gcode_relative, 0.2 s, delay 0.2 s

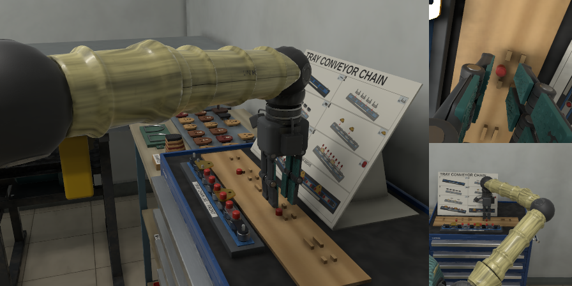R 814 -212 1016, 0 0 -100, 99 12 0, 26. Camera 569 -935 1400, 15 92 -35, 99 -17 -1

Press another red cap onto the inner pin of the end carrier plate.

G91 G1 X-0.5 Y1.0 Z-11.1 A0.0 B0.0 C0.0 S23.1
